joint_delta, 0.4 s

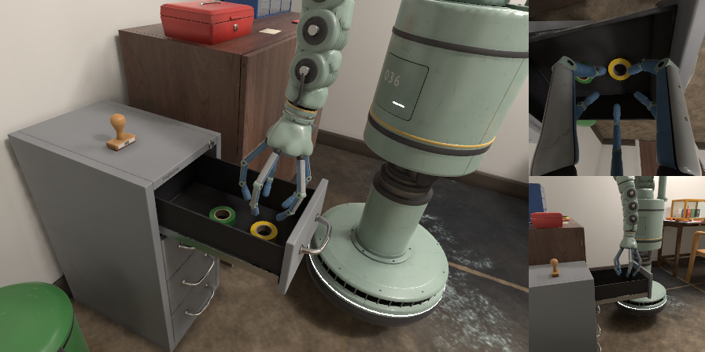R joints -28 24 28 27 -155 7 57, 450 61 567, 22 2 -98, 31 95 9, 74, tips 0 -43 192, 41 -13 191, 25 35 191, -25 35 191, -41 -13 191. Torso joints 76. Camera 676 546 994, -33 -76 -56, -93 35 8

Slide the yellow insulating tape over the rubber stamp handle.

R475508514486531481526501t500500500i500500500m500500500r500500500l500500500
